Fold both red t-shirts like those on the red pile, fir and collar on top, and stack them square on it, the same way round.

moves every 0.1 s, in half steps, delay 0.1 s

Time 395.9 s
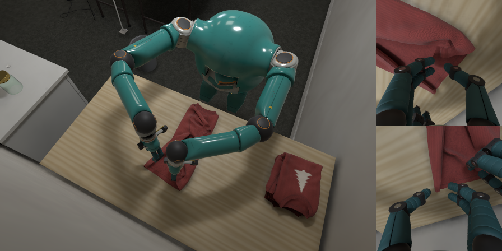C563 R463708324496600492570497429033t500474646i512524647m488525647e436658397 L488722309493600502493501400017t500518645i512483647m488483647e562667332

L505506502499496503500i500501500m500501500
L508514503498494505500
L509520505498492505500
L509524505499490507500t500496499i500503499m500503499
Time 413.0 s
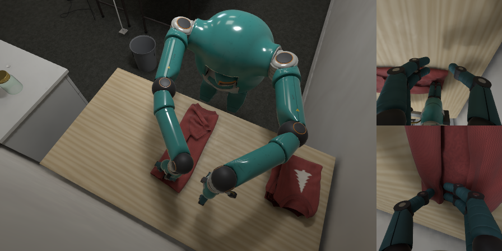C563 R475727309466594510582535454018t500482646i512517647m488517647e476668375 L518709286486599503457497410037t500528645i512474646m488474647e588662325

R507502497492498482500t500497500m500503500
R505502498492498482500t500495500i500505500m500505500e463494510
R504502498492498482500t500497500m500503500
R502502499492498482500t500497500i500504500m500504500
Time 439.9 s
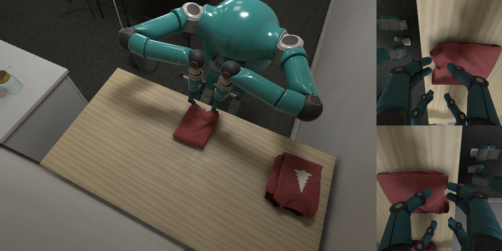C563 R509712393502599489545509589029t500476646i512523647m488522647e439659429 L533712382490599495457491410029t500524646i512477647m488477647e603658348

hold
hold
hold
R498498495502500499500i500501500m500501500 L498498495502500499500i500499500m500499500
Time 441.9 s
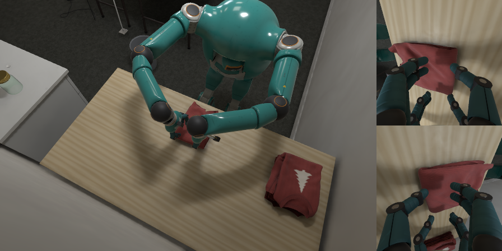C563 R491717354529594519541470586043t500469646i512529647m488530646e455670413 L515717343514595526458530414043t500530646i512471647m488470647e576665353

R493510485 L492512488502498499500
R497504493500500500500
R499502498 L499502498
hold
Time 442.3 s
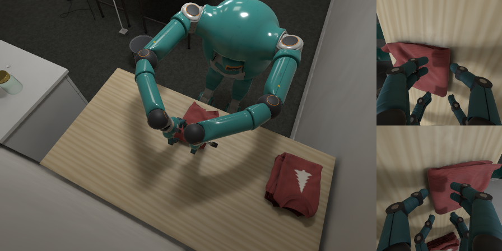C563 R490719351529594520541469586043t500469646i512529647m488530646e457670411 L514719341515595528459531414043t500530646i512471647m488470647e574666354

hold
R500504500 L498502501
R500508500 L498508501
R500514500 L500514500
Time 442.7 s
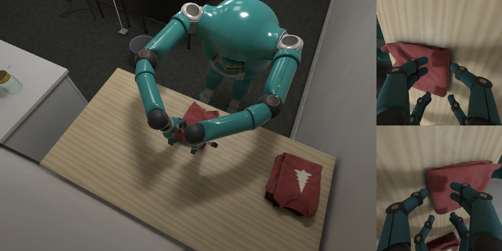C563 R490719351529594520541469586043t500469646i512529647m488530646e457670412 L514719340515595527459531414043t500530646i512471647m488470647e574666354

R500518500 L500520500
R500524500 L500526500
R500528500 L500530500
R500526500 L500528500
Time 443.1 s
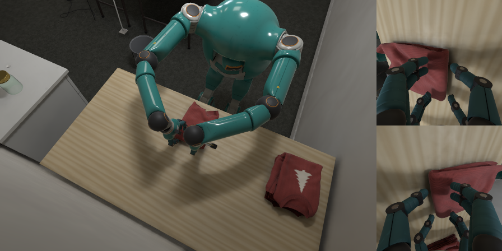C563 R490724351529594520541469586043t500469646i512529647m488530646e457674412 L514724340515595527459531414043t500530646i512471647m488470647e574669354

R500522500e500506500 L500522500
R500516500 L500516500
R500508500 L500510500
R500504500
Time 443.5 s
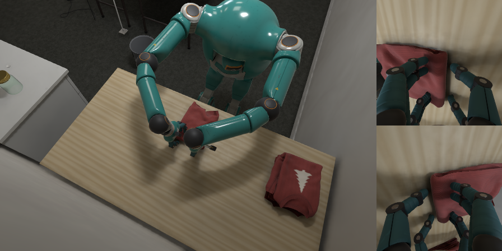C563 R490728351529594520541469586043t500469646i512529647m488530646e457674412 L514728340515595527459531414043t500530646i512471647m488470647e574671354

hold
Lt500501500
Rt500499500
Lm500501500
R501504502502500499500 L500502500502500499500
R501504502504500498500t500499500i500499499 Lt500499500i500502500
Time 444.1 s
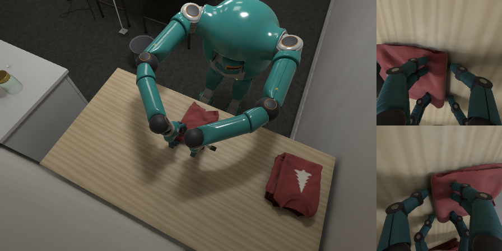C563 R490728351529594520541469586043t500470645i512529647m488530646e457675412 L514729340515595527459531414043t500530646i512471647m488470647e574671354

R502504504505500498500t500504500i500496499m500497500 L501502502504500498500t500496499i500504499m500503499
R502504504507500497500t500508498i500494498m500495499 L502502504507502497500t500492498i500507498m500505499
R502504505507500497500t500510498i500492499m500493499 L502502505507502497500t500489497i500509497m500508498
R502502505507500497500 L502500504505500496500t500493499i500506499m500506499
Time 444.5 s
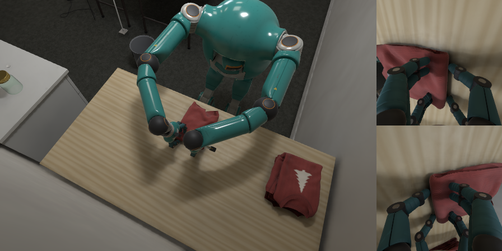C563 R490728351531592523541466585034t500475644i512525646m488527646e458675411 L514729341516594531459535416033t500525644i512475646m488474646e573672355

R502500504505500498500t500507499i500493499m500493499 L501500502505500496500t500493499i500507499m500507499
R501500502505500498500t500507499i500493499m500493499 L502500504505500498500t500494499i500506499m500506499
R502500504505500498500t500506499i500494499m500494499 L502500504505500498500t500494499i500506499m500506499
R503500503505500498500t500505499i500495499m500495499 L502502504507500497500m500504500
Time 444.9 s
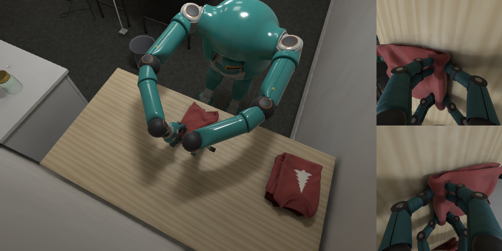C563 R491729352532591527540461583018t500483643i512518645m488519645e459676410 L515729342518592534460539417017t500516643i512482645m488482645e570672356

R501500502505500498500t500502500i500497500m500497500 L502502504505500498500t500499501i500502501m500502501
R501500502t500499501i500499501m500499501 Lt500501501m500500501
Rt500498502i500500501m500501501 Lt500502502i500500501
Rt500498502
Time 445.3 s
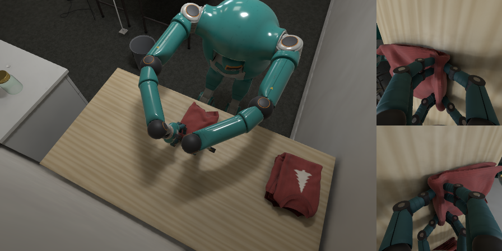C563 R491728353534589530539458582014t500485643i512515645m488517645e461676409 L515729342520591537460542418014t500515643i512484646m488483645e569673357

Lt500502501
Ri500500501 Lm500499501
Rm500500501
Rt500501499i500499500m500499500 Lt500499500i500501500m500501500
Rt500504499i500497499m500497500 L500500500502500499500t500496499i500504499m500504499
Rt500505499i500496499m500496499 Lt500492497i500506498m500506498
Rt500508497i500494498m500494498 Lt500492497i500507498m500507498
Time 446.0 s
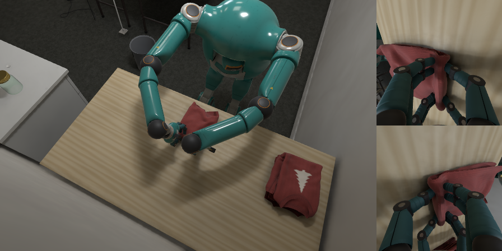C563 R491729353534589530539458582014t500485644i512515646m488516646e461676409 L515729342520590538461543419014t500515644i512485645m488484646e568673357

Rt500508497i500493498m500493498 L500502500t500493498
Ri500493498 Li500505499m500505499
Lt500495499i500505499
Rt500506498 Li500506499m500505499
Rm500495499 Lt500494498
Li500506498m500506498
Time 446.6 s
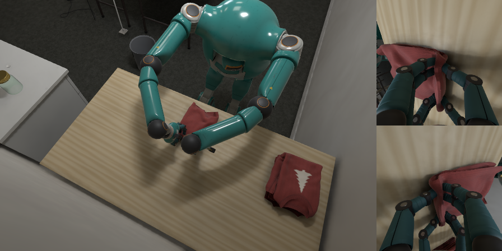C563 R491728353534589530539458582006t500489643i512511645m488512645e461676409 L515729343520590538461543419006t500511644i512488646m488488645e568673357

Ri500494498 Lt500493498i500507498
Rm500495498
hold
Lt500493497m500507498
Ri500494498 Li500507497
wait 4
R500496500 L500496500498500501500
R501490502498500501500 L500488500
R501480502496500502500 L501476502496500502500i500507498
R502470504495500502500 L502468505493500503500
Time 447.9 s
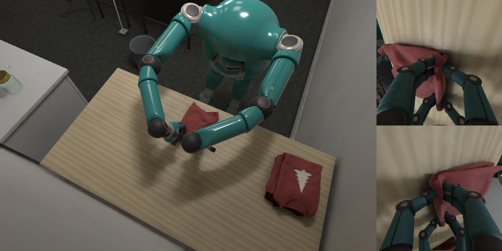C563 R491727353533590529539459582006t500489644i512511645m488512645e460676410 L515728343520591537460542418005t500511644i512489646m488488646e569672357

R503460507493500503500 L505458506491500504500
R504452509491500504500e476468515 L506450508491500504500t500492497e527462486
R504450509489500505500 L504448509491500504500i500507497e529452491
R504450509489500505500 L507448510489500505500e529452491
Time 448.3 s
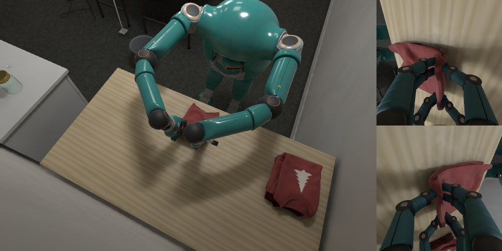C563 R492718354530592523541465585006t500489644i512511645m488512645e456671412 L516718344517594530459534415005t500511644i512489646m488488646e575666354

R507450510487500506500 L507450510488500508500e531462491
R507450510487500506500 L507448510488500508500
R506450513488500508500 L506450513487500506500
R506450513488500508500 L507450515487500506500
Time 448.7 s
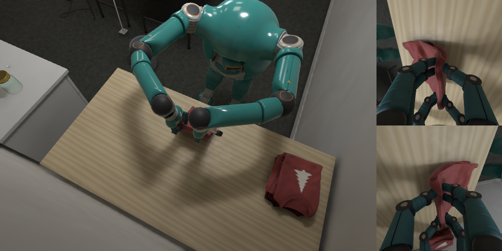C563 R493707357526595514542476587006t500488644i512511645m488512645e451664416 L517707346512597521458524413005t500511644i512490646m488488646e581657352

R506456513489500505500 L508456512489500505500
R505464511491500504500 L507464510491500504500
R503476507495500502500t500507497 L503476507495500502500
R502484505496500502500 L502486504496500502500
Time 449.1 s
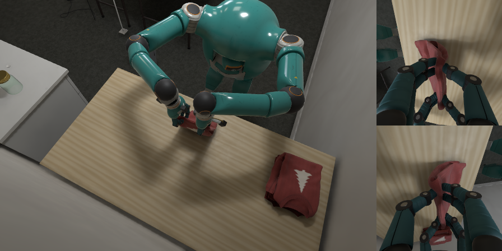C563 R494698359522597506543485589006t500488644i512511645m488512645e448659419 L518698349508599513457515411005t500511644i512490646m488489646e586651352

L501494502
R500498500
hold
hold
hold
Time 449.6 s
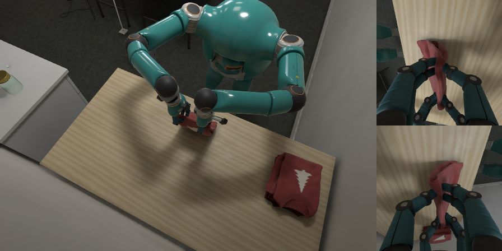C563 R494697359522597505543486589006t500488644i512511645m488512645e448658420 L518697349508599512457514411005t500511644i512490646m488489646e587650352

R501496502498500501500 L501494502499500503500
R502488504496500502500 L502488504497500503500
R503476507493500503500 L505476506493500503500
R504466509489500505500 L506466508489500505500
R505454511485500507500e492468517 L507454510487500506500
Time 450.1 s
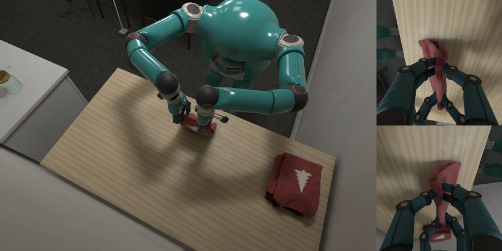C563 R495694360520598502543489590006t500488644i512511645m488512645e447657421 L519694350506599509456511411005t500511644i512490646m488489646e588648352

R505446511484500507500e493460518 L506448513485500507500
R505444511484500509500 L505444511484500507500m500507498
R504442509484500509500 L504440509484500509500
R502442505485500507500 L504444505486500508500
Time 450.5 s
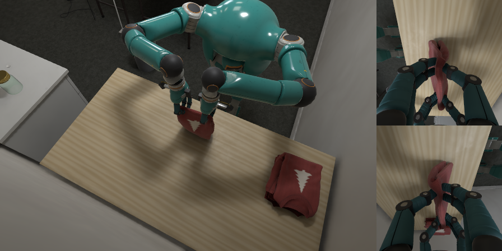C563 R496681362514598489543504590006t500488644i512511645m488511645e446648425 L520681352500600496456497410005t500511645i512490646m488489646e592639354

R501442502487500506500 L503442501485498507500i500507498e512458517
R500442500489500505500 L503440501487500506500e510448522
R502440499487500506500 L502440499489500505500e509456520
R503438497488500508500m500495499 L503440497489500505500t500491496
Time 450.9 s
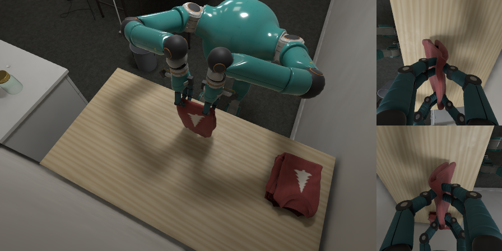C563 R496670362510598481543513589006t500488644i512510645m488511645e447643426 L520670352496599487457487411004t500511645i512490646m488489646e594632357

R502444495490500507500 L503444497489500505500
R502450495491500504500 L502450495489500505500
R500458496493500503500 L500458496491500504500
R501470497495500502500i500494498 L500470496495500502500
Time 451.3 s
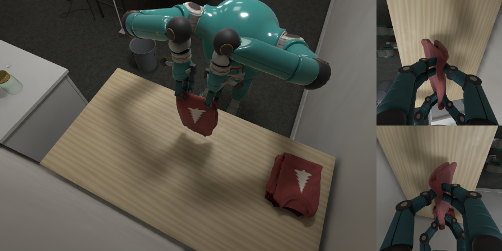C563 R496658361506596473542522588005t500488644i512510645m488511645e449637426 L520658351492597479458478412004t500511645i512491646m488489646e595626360

R501482497496500502500 L500482496496500502500
L499492498
R499498498498500501500
hold
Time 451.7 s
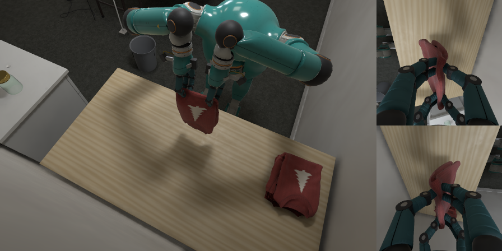C563 R497653361505595470542525587005t500488644i512510645m488511645e451635426 L520653350491597476458474413004t500511645i512491646m488489646e595624361

hold
hold
B500500501
B501499507
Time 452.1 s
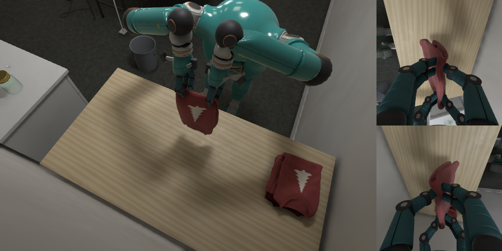C563 R497653361505595469542526587005t500488644i512510645m488511645e451635426 L520653350491597476458474413004t500511645i512491646m488489646e595624361

B502498519
B504497531
B506496543
B508495553
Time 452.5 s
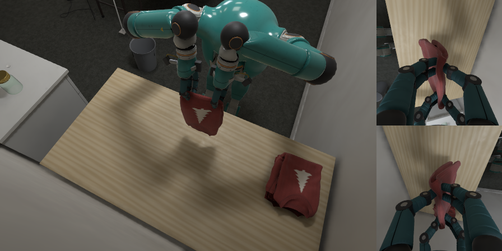C563 R503653356507595470536526590005t500488644i512510645m488511645e454635415 L528653347492597475464474410004t500511645i512491646m488489646e603624363

R500500500 B509494562
B509494567
B510494573
B510493575
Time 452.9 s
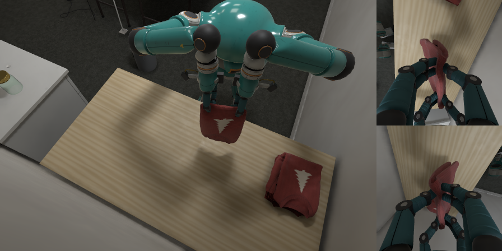C563 R520653345512595471521526594005t500488644i512510645m488511645e460635398 L546653340496597474479474406004t500511645i512491646m488489646e616624368

B510493576
B510493574
B510494570
B509494563
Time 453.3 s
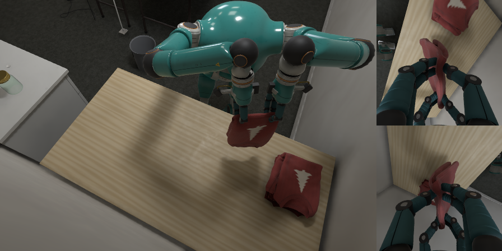C563 R547653335518595475498526597005t500488644i512510645m488511646e476635373 L573653336502597474502474403004t500511645i512491646m488489646e635624379

B508495556
B506496546
B505497536
B503497524
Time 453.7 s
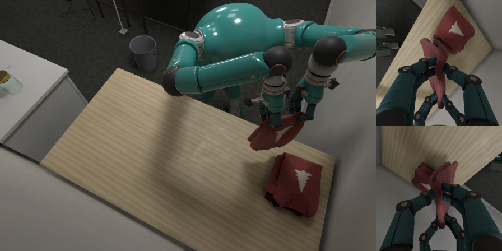C563 R568653331522595478482526595005t500488644i512510645m488511646e492635356 L593653337507597475518474405004t500511645i512491646m488489646e647624391

B502498512
hold
hold
hold
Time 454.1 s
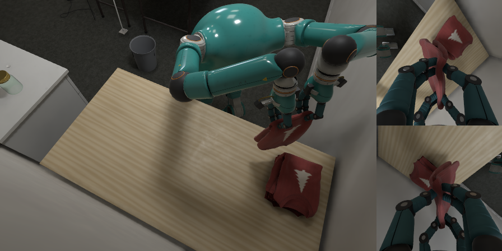C563 R573653331523595479477526594005t500488644i512510645m488511646e497635352 L598653338508597475523474406004t500511645i512491646m488489646e649624394

hold
hold
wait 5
R501500497 L503500497
R504500494497502499500 L505500491497502499500
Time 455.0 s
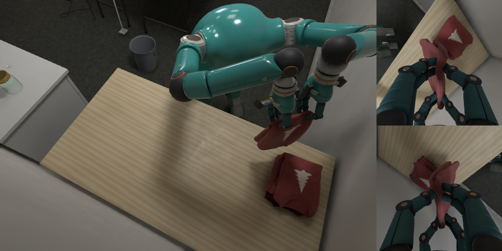C563 R573653331523595479477526594005t500488644i512510645m488511646e496635352 L598653338508597475523474406004t500511645i512491646m488489646e649624394

R510500487496506500500 L509500481496506500500
R512498482494508501500 L514498472494508501500
R517498475491510500500 L518498461489510500500
R520500467488512499500 L521498453487512499500
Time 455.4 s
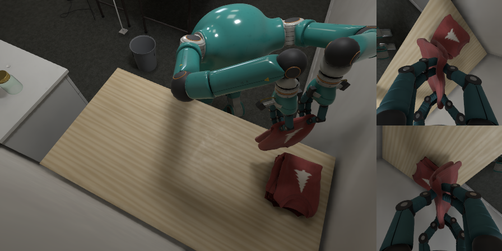C563 R575653327522594474482530594005t500488644i512510645m488511646e499634353 L601653333507596471518470406004t500511645i512491646m488489646e650625393

R522500462487516499500 L525500447487514499500
R523498459484516498500 L524500441485516500500
R523500459484516498500 L523500439485518500500
R521500458484518498500 L521498440485518500500
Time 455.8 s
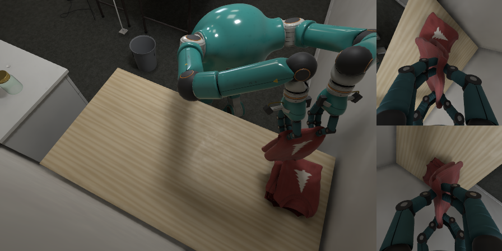C563 R580652320520591464491538592005t500488644i512510645m488511646e503634353 L605653322504593462509462408004t500511645i512491646m488489646e652628393

R521500458484516498500 L520498441484516498500
R521500458485516500500 L520500441482516499500
R518500457485518500500 L518500442483516501500
R518502457483518501500t500508497 L518502442483516501500
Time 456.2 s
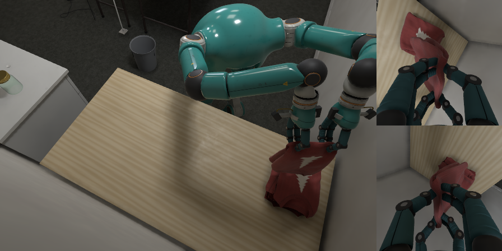C563 R584652310515586452503548588005t500488644i512510645m488511645e510633353 L610652309499588452497452412004t500511645i512491646m488489646e653631391

R519502459483516501500e531494506 L514502443484516503500
R517502460484516503500m500495498e535492509 L514504443484516503500
R516504458484516503500 L513504442484516503500
R516508458484516503500 L512506442485516505500
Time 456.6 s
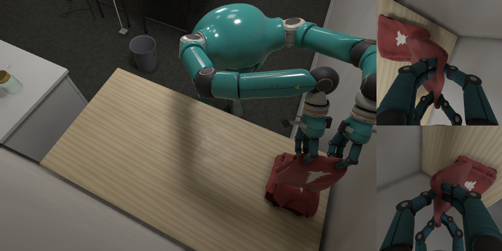C563 R588653299505579439514559579005t500488644i512510645m488511645e519632355 L614653295490581441486441421004t500511645i512491646m488489646e652637388

R514510457485516505500 L509506441483516505500
R513510459485516505500 L508510444485516505500
R512510462486514502500 L508510448485514505500
R509508465487514501500 L506510454486514504500
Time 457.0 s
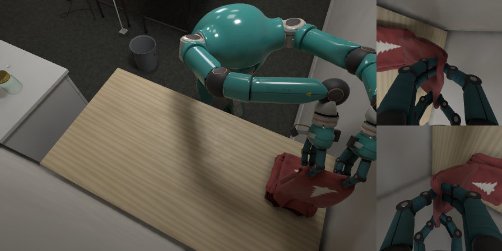C563 R591655290495572431521569570005t500488644i512510645m488510645e528635356 L616655282480573435478432430004t500511645i512491646m488489646e650642384

R507508473490512502500 L503506463488512503500
R508506479491508504500 L502506471490508502500
R504504485495506502500 L503502481494504501500
R500502491496504500500 L501502488496502502500
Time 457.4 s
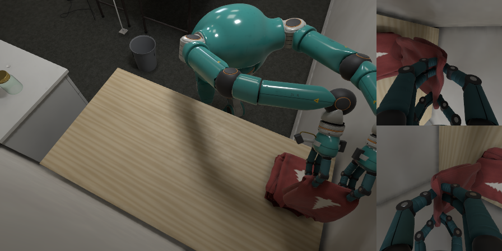C563 R593656284489567427525573563005t500488644i512510645m488510645e534636358 L617656275474568431475427437004t500511645i512491646m488489646e647644382

hold
L499502498
R500500500
L500500500
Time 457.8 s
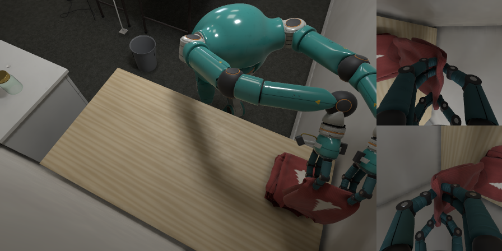C563 R593656283488566426526574561005t500488644i512510645m488510645e535637358 L617656273473567431475425438004t500511645i512491646m488489646e646645382

hold
hold
hold
hold
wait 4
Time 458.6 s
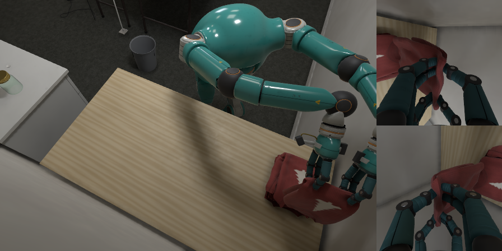C563 R593656283488566426526574562005t500488644i512510645m488510645e535637358 L617656273473567431475425438004t500511645i512491646m488489646e646645382

hold
R498504496 L498504496
R497510493 L496508491
R492518486498500501500 L492518486
R489524481 L490524483498500501500
R490530483498498501500 L490530483
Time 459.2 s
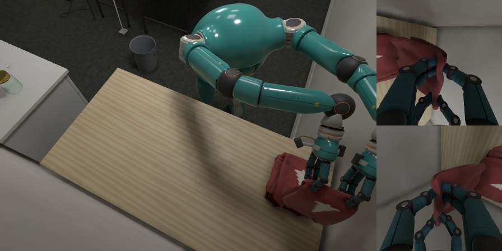C563 R592658282488565425526575561005t500488644i512510645m488510645e534638357 L616658272473567431475425438004t500511645i512491646m488489646e645646381

R493532485 L493532485496500502500
R495530489498500501500 L493532490
R497528493496500502500 L497530493498498501500
R497528499 L497526499
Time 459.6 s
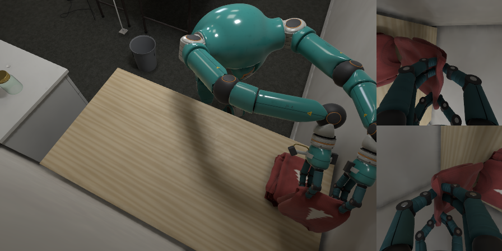C563 R590665278488564424525576560005t500488644i512510645m488510645e532642355 L614665268472565429475424440004t500511645i512491646m488489646e644650379

R500526504 L502524504498500501500
R507522515 L508522514
R512520523 L515520524
R516518530e501498502 L516518532
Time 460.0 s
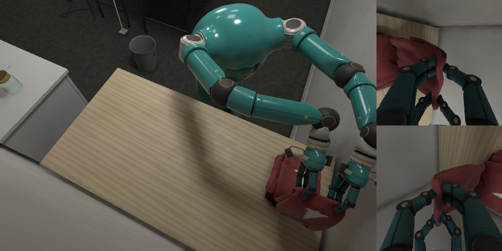C563 R590671279488563424525576560005t500488644i512510645m488510645e530644353 L614671269472564428476423441004t500511645i512491646m488489646e649653380

R517518534 L517518534
R515518533 L516520530e542504525
R513520529 L514518527
R512522527 L512520527502500499500
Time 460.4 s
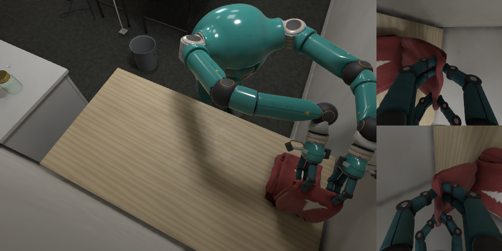C563 R594675286488563424525577559005t500488644i512510645m488510645e530644353 L618675276472564428476423441004t500511645i512491646m488489646e659655386

R514522527 L514520527
R512520527502500499500 L514518527
R511520526 L511520526
R511518524502500499500 L511518524502500499500
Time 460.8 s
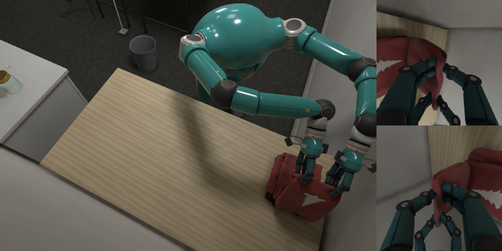C563 R597680293488564424525576560005t500488644i512510645m488510645e532646353 L621680283473565429476424440004t500511645i512491646m488489646e668657391

R509514520 L511516519
R507510515 L507512515
R504508509 L504506509
L502502504
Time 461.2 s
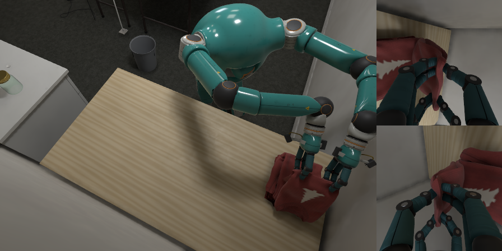C563 R599683296488564424525576560005t500488644i512510645m488510645e532647353 L623683286473565429475424440004t500511645i512491646m488489646e671658394

hold
hold
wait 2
R502502504 L502502504
R503504507 L503504507
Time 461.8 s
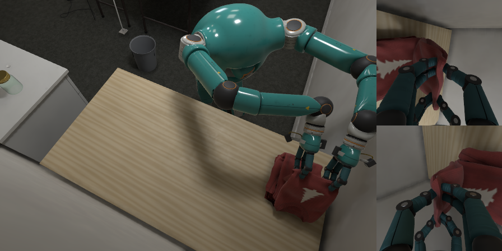C563 R599683297488564424525576560005t500488644i512510645m488510645e533647353 L623683287473565429475424440004t500511645i512491646m488489646e671658394

R507508515502500499500 L508508512502500499500
R509512520 L508512518
R511516524 L511516524502500499500
R511518526502500499500 L514518527502500499500
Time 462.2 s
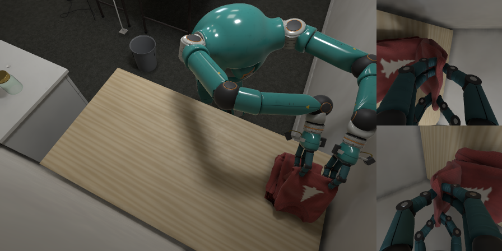C563 R600685300488565425525575561005t500488644i512510645m488510645e533648353 L624685290473566430475425439004t500511645i512491646m488489646e673658396

R512518527 L514518527
R512518527502500499500 L514520527502500499500
R512520527 L512522527
R511522526503500501500 L511520526502500499500
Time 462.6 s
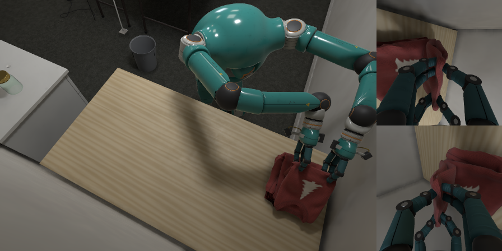C563 R603689306489566426526574562005t500488644i512510645m488510645e535649354 L627689296474567431475426438004t500511645i512491646m488489646e678659401

R511522526504500500500 L513522525504500498500
R511522526 L513522525
R511522526504500498500 L513522525504500498500
R511524526 L511524526
